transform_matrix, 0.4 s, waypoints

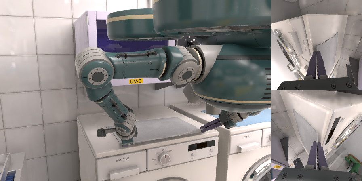R 270 -99 28, 64 53 -55, -66 0 -75, 3. L 269 280 28, 73 -23 -65, 66 -1 75, 3. Camera -519 545 394, 91 -36 -18, -37 -93 -1
right matrix: 0.400 -0.656 0.640 0.270 -0.847 0.002 0.532 -0.099 -0.350 -0.755 -0.555 0.028; gripper: 0.003
left matrix: 0.182 0.663 0.726 0.269 0.972 -0.011 -0.234 0.280 -0.147 0.749 -0.646 0.028; gripper: 0.003

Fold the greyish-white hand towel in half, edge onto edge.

right matrix: 0.316 -0.806 0.501 0.275 -0.848 -0.004 0.530 -0.101 -0.425 -0.592 -0.684 0.035; gripper: 0.000
left matrix: 0.136 0.812 0.567 0.274 0.973 -0.002 -0.230 0.282 -0.186 0.583 -0.791 0.036; gripper: 0.000
